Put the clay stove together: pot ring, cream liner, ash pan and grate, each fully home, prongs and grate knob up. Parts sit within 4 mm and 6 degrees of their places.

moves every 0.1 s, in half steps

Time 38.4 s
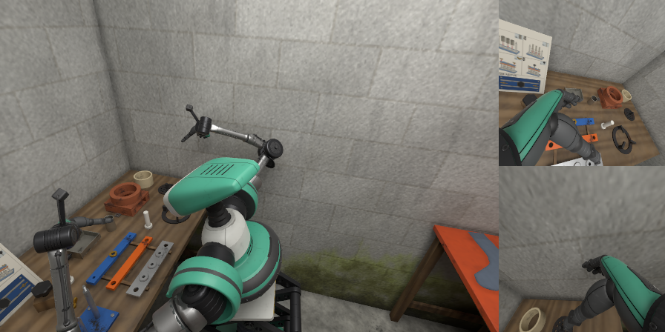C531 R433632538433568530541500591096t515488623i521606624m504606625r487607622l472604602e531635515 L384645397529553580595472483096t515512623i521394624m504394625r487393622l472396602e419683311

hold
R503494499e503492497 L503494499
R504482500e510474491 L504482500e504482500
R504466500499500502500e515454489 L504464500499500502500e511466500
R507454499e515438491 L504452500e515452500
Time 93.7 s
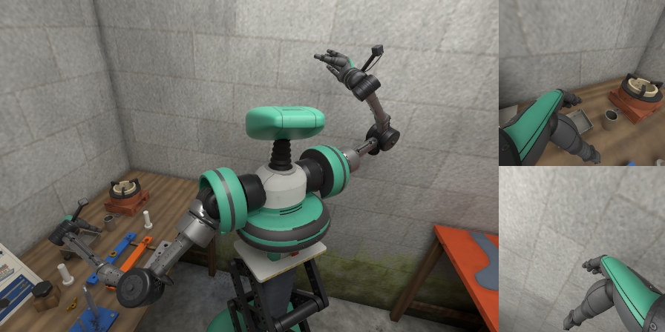C531 R568526492420475555557499582096t515488623i521606624m504606625r487607622l472604602e638596483 L349685432519577561593506464096t515512623i521398625m504394625r488393622l472396602e436659353

L419552491474474500500
L434548499474478500500
L451548504476480501500
L472548504480484502500e474478515
L490542503484488502500
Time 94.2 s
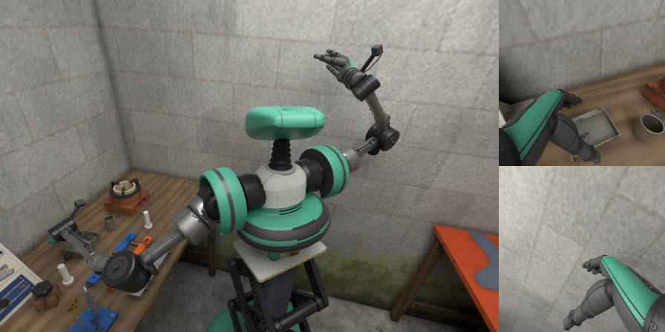C531 R568526492420475555557499582096t515488623i521606624m504606625r487607622l472604602e638596483 L334700431508589546598500482096t515512623i521398625m504394625r488393622l472396602e426652359

L499526502491492501500
L502508501496496500500
hold
L500498500
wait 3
L500500500
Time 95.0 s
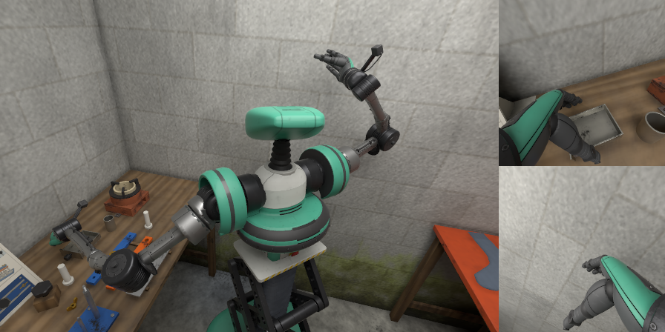C531 R568526492420475555557499582096t515488623i521606624m504606625r487607622l472604602e638596483 L334702431507590543599500485096t515512623i521397625m504394625r488393622l472396602e426652359

hold
L501500498
hold
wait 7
L499520497
L500542496500502500500
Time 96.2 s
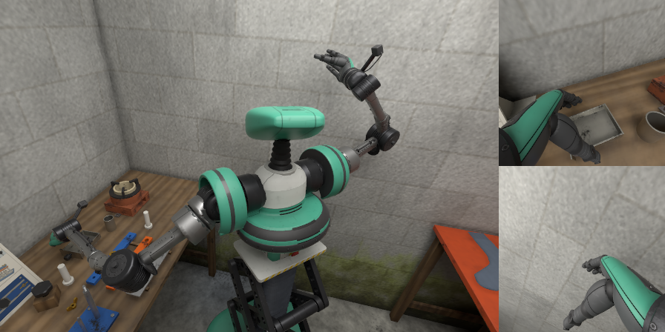C531 R568526492420475555557499582096t515488623i521606624m504606625r487607622l472604602e638596483 L334703431507590543599500485096t515512623i521397625m504394625r488393622l472396602e426652360

L500550496
L499540497t500492501i500501500m500503500r500503500l500502501
L500526500t500487501i500507500m500509500r500509500l500506503
L500512500t500486501i500509500m500512500r500512500l500508504
Lt500494500i500508499m500512500r500511500
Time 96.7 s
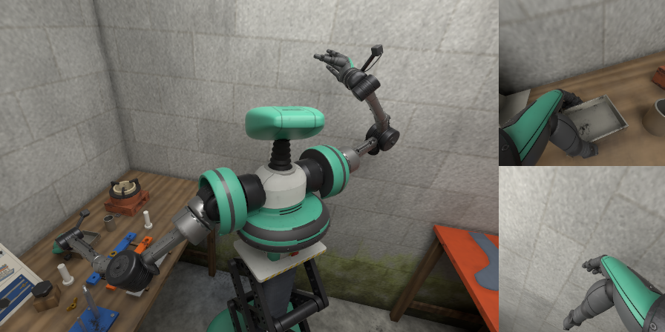C531 R568526492420475555557499582096t515488623i521606624m504606625r487607622l472604602e638596483 L334713430507590543599500484082t515500624i521405626m504403625r488402622l472401605e426655362

Lt500499500i500495499m500505500r500505500l500498499
Lt500491500i500502500m500501500r500505500
Lt500477500i500510501m500503500r500502500
Lt501464497i499519501m500508500r500503500l500498499
Lt501461496i499518501m500510500r500505500l500498499
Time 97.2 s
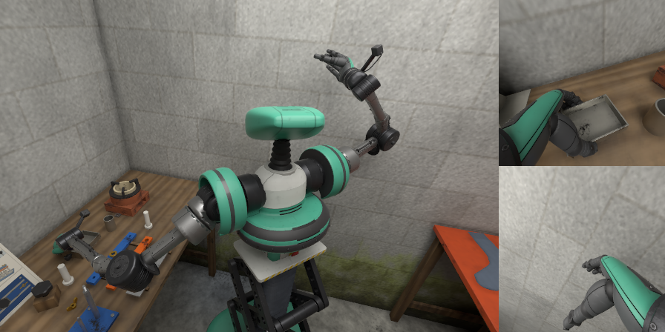C531 R568526492420475555557499582096t515488623i521606624m504606625r487607622l472604602e638596483 L334713430507590543599500484077t516498624i521406625m504405625r487406621l472399604e426655362

Lt501463496m500511500
Lt500466496
Lt500467496
Lt500468497i500517501m501510500
Lt500469497
Lt499471498i500515501m501509500
L500498500
hold
Lt499470497
hold
Lt499469497i500516501m500510500
hold
L500486500500498500500
L501466498500492500500
